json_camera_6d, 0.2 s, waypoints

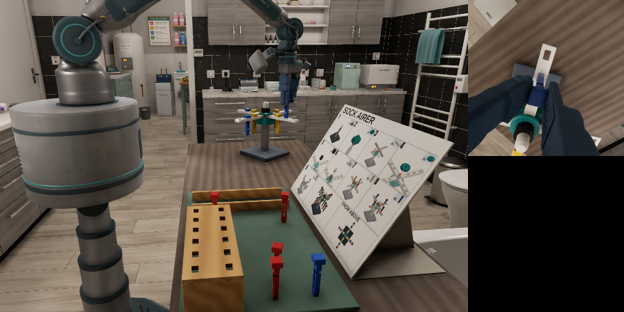R 190 -201 1194, -1 95 30, -74 19 -64, 18. Base. Camera 413, -1 -95 -31
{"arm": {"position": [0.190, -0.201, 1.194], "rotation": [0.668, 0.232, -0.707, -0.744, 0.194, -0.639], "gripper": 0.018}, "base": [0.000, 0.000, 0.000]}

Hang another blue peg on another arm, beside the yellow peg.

{"arm": {"position": [0.189, -0.179, 1.201], "rotation": [0.666, 0.232, -0.708, -0.745, 0.196, -0.637], "gripper": 0.000}, "base": [0.000, 0.000, 0.000]}
